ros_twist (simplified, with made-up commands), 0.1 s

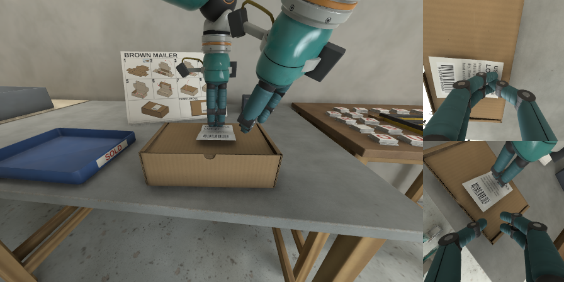R 452 -71 135, 51 14 -85, 74 -59 34, 21, tips 0 -20 145, 12 19 147, -12 18 146. L 562 -10 92, 1 0 -100, 100 0 1, 0, tips 0 0 142, 12 -1 144, -12 -2 144. Base. Head 0 26. Camera 196 0 219, 90 0 -44, 0 -100 0

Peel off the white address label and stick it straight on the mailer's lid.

right_twist: {linear: {x: 0.042, y: -0.082, z: -0.020}, angular: {x: 0.77, y: 0.79, z: -0.84}}
right_gripper: {position: 0.021}
right_thumb: {thumb_x: 0.000, thumb_y: 0.000, thumb_z: 0.000}
right_index: {index_x: 0.000, index_y: 0.000, index_z: 0.000}
right_middle: {middle_x: 0.000, middle_y: 0.000, middle_z: 0.000}
left_twist: {linear: {x: 0.000, y: 0.000, z: 0.000}, angular: {x: 0.00, y: 0.00, z: 0.00}}
left_gripper: {position: 0.000}
left_thumb: {thumb_x: 0.000, thumb_y: 0.000, thumb_z: 0.000}
left_index: {index_x: 0.000, index_y: 0.000, index_z: 0.000}
left_middle: {middle_x: 0.000, middle_y: 0.000, middle_z: 0.000}
cmd_vel: {linear: {x: 0.000, y: 0.000}, angular: {z: 0.00}}
head: {pan: 0.00, tilt: 0.00}
